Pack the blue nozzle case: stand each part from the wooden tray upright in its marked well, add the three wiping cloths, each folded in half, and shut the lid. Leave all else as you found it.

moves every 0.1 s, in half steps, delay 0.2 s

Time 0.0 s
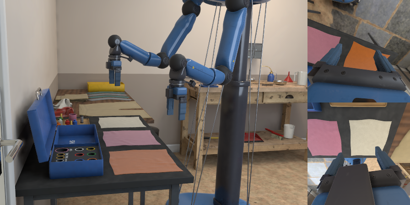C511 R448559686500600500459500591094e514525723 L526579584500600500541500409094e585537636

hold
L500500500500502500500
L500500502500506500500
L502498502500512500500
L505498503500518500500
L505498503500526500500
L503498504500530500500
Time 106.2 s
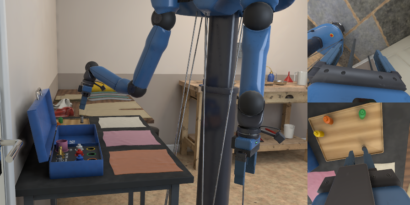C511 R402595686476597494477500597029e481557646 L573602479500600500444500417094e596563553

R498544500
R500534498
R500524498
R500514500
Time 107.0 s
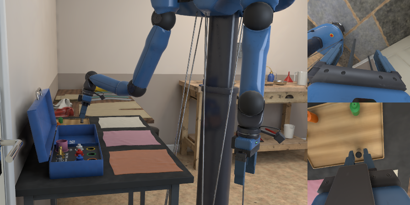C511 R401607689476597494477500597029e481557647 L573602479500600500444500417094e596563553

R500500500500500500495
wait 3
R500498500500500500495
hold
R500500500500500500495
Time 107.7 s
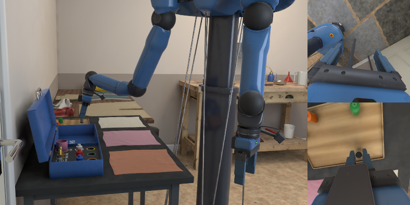C511 R401607689476597494477500597024e481557647 L573602479500600500444500417094e596563553

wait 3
R500500500500500500495
hold
hold
R500490500
R500476500
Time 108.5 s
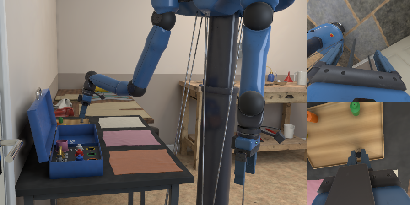C511 R401607689476597494477500597017e481557647 L573602479500600500444500417094e596563553

R500460500
R501446496
R505434479
R508432458
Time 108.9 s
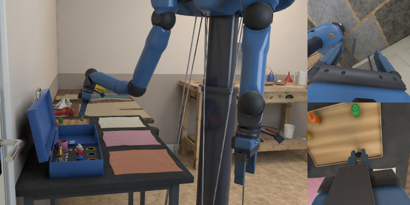C511 R401602689475597495477500597017e481556647 L573602479500600500444500417094e596563553

R512452433
R515476415
R516488406500498500500
R515492404498496500500
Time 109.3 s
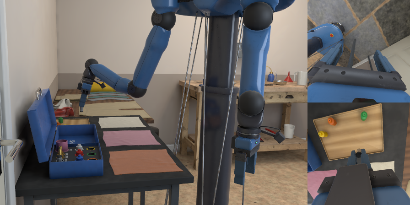C511 R402589680475597495477499597017e482558644 L573602479500600500444500417094e596563553

R517494404498490498500
R518496406500486498500
R516498406500480500500
R517498404498474500500
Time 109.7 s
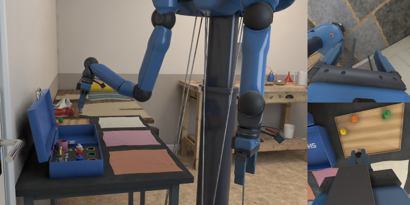C511 R406587659476597494473499596017e489561635 L573602479500600500444500417094e596563553

R517500402498470500500
R517500402498470500500
R517500404498468500500
R517500404498468500500
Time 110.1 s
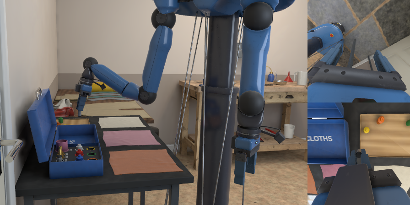C511 R410586637477597490456499590017e494563630 L573602479500600500444500417094e596563553

R519502404500468498500
R519500404500468498500
R517500404498468500500
R517500404498468500500
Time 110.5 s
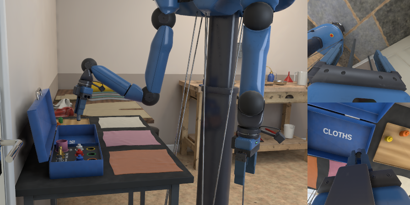C511 R414587616481597485436499577017e497563626 L573602479500600500444500417094e596563553

R517500404498468500500
R515498404498468500500
R517500404500468500500
R518500406500468500500
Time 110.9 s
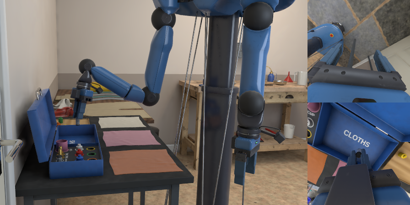C511 R417587595485597480419499559017e497563623 L573602479500600500444500417094e596563553

R518500406498468498500
R517500404498470498500
R517498404498470500500
R518498406500468500500
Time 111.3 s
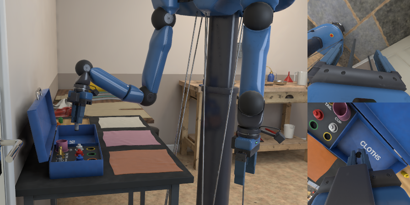C511 R421587573491597477407500537017e493562618 L573602479500600500444500417094e596563553

R518500406500468500500
R520500406498470500500
R518500406498472500500
R516500406500474500500
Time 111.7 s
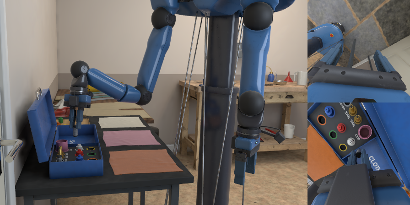C511 R425587552496597476401500514017e487560609 L573602479500600500444500417094e596563553

R514500411500482500500
R511502415498490500500
R504506424
R496508436
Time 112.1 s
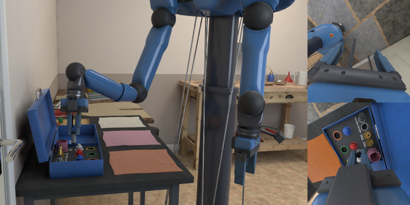C511 R428587534501597476400500496017e482555598 L573602479500600500444500417094e596563553

R481512454
R465516471
R461516484
R466516491
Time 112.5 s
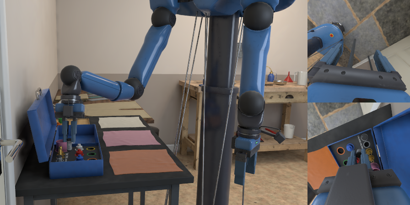C511 R428590517502597476400500494017e478550590 L573602479500600500444500417094e596563553

R479520497
R490520500
R498514500
R500508502
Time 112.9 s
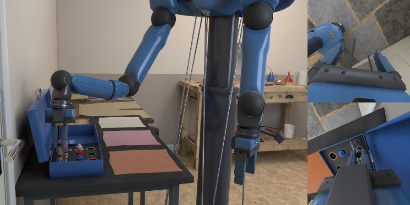C511 R421593514502597475400500494017e474546587 L573602479500600500444500417094e596563553

hold
hold
hold
R504502499
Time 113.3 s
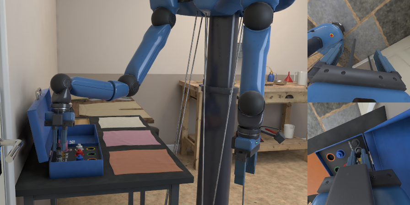C511 R420596514501597475400500494017e474546587 L573602479500600500444500417094e596563553

R506504499
hold
R500502500
hold
hold
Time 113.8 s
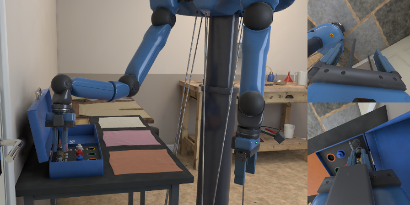C511 R421597514501597475400500494017e474547587 L573602479500600500444500417094e596563553

R500498500
hold
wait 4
R502504502
R502506502
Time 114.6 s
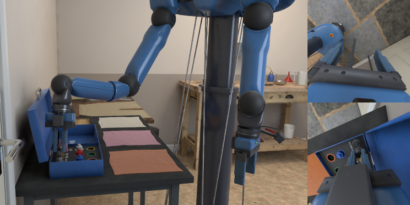C511 R421597514501597475400500494017e474547587 L573602479500600500444500417094e596563553

R500506500
R500506500
R500508500
R500508500
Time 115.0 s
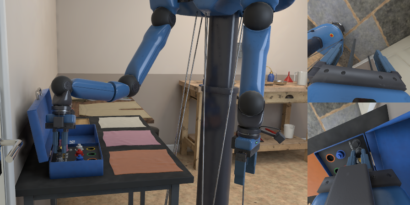C511 R421598514501597475400500494017e475547587 L573602479500600500444500417094e596563553

R500506500
R500506500
R500506500
hold
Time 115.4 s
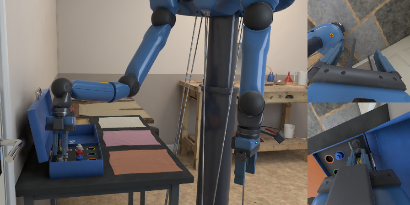C511 R421600514501597475400500494017e475547587 L573602479500600500444500417094e596563553

hold
R500500500500500500510
R500500502500500500506
hold
R500500500
hold
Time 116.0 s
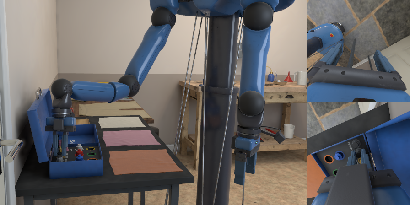C511 R421601514501597475400500494018e475547587 L573602479500600500444500417094e596563553

hold
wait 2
R500490500
R500482500
R500470502
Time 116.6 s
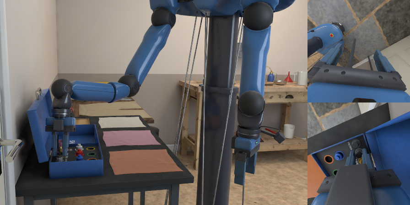C511 R421601514501597475400500494023e475547587 L573602479500600500444500417094e596563553

R505462503
R523464515
R539472532
R535482557500510500500
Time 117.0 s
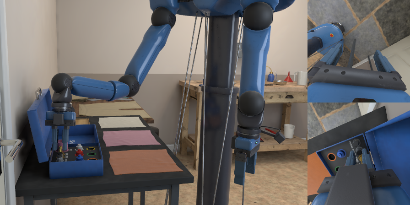C511 R421595514501597475400500494023e475547587 L573602479500600500444500417094e596563553

R523492579500520500503
R501498595500528498500
R481500600500532498500
R473504599502534500500
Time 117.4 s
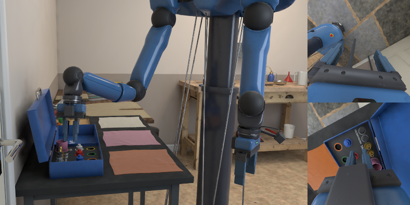C511 R428590526499597475400499501023e482554596 L573602479500600500444500417094e596563553

R473504597502536500500
R473502597500536500500
R475502599500534500503
R475502599502534500500
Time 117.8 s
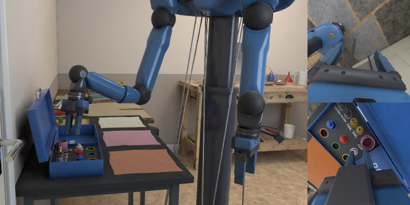C511 R423590548493597476404500527026e487559608 L573602479500600500444500417094e596563553

R473502599502534500500
R473502599502534500500
R473502599500534500500
R475500597500534500500
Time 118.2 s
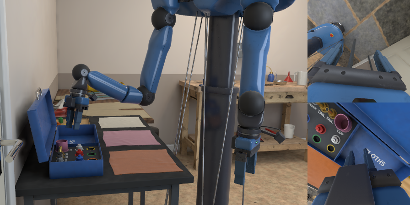C511 R418591570487597478414500551029e492562617 L573602479500600500444500417094e596563553

R473500597502534500503
R473502599502534500500
R475502599502536500504
R475500599502534500500
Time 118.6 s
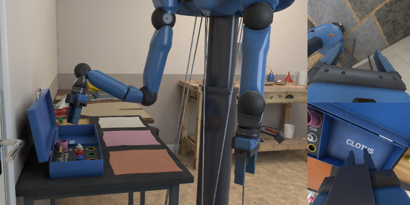C511 R412591592482597482430500572029e494563622 L573602479500600500444500417094e596563553

R473500597500534500500
R473502597500534502500
R471502598502532502500
R462502593502528500500
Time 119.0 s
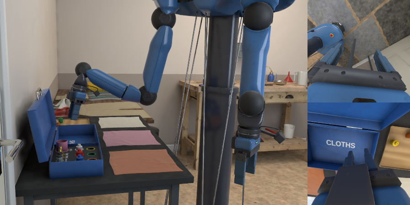C511 R407591614479597487452501588033e494563625 L573602479500600500444500417094e596563553

R451504589502524500503
R440508580502516500500
R430510570500510500500
R425510562
